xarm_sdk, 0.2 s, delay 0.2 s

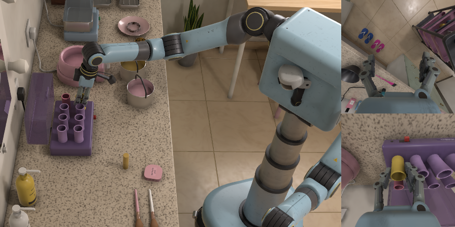R 511 -654 916, 18 -15 -97, 70 72 2, 34. L 614 242 956, 0 0 -100, 0 100 0, 104. Camera 1407 428 2338, -56 -40 -73, -66 75 9
right.set_servo_cartesian([510.8, -653.8, 915.6, 179.0, 13.4, 135.5])
right.set_gripper_position(279)
left.set_servo_cartesian([614.3, 241.8, 955.6, -179.9, -0.2, -179.9])
left.set_gripper_position(850)

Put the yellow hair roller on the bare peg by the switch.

right.set_servo_cartesian([510.5, -654.5, 917.7, 178.9, 12.9, 135.5])
right.set_gripper_position(404)
left.set_servo_cartesian([614.8, 240.8, 955.5, -180.0, -0.2, -180.0])
